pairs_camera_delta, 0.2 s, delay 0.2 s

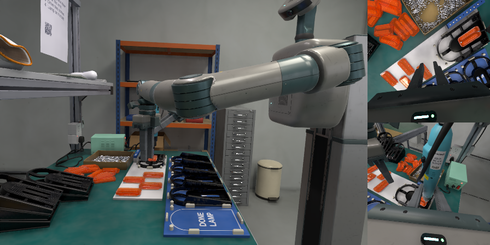R -142 35 1092, -78 59 -23, -37 -14 92, 36. L -144 133 898, -3 99 13, 41 -10 91, 31. Base. Camera 328, 4 -99 -13

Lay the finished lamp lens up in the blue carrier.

R: position x=+0 y=+10 z=+1 rotation rx=+0.0 ry=-0.1 rz=+0.2 grip=-10 | L: position x=+5 y=-3 z=+57 rotation rx=-1.4 ry=+45.3 rz=+6.0 | base forward=+0 left=+0 turn_left=+0.0
